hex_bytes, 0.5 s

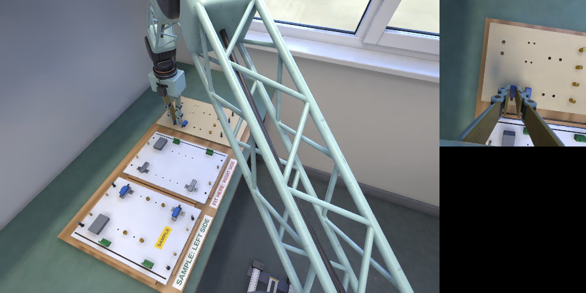R -208 692 738, 0 100 0, 93 0 -37, 15. Camera 750, 0 78 63, 100 0 0

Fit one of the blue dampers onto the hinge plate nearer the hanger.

7888016D9800800800FFF
